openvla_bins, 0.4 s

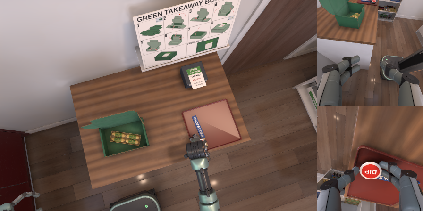R 220 206 1099, 27 9 96, -63 -74 25, 47, tips 0 -33 145, 12 29 146, -12 33 146. L -537 432 926, 69 -9 72, 35 91 -22, 46, tips 0 32 146, 12 -31 147, -12 -31 147. Base. Camera 1147, 0 -21 -98

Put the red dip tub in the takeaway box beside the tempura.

128 128 128 128 128 128 107 128 126 128 128 132 128 128 128 128 128 128 128 128 128 128 92 128 128 128 128 128 128 128 128 128 128 128 128
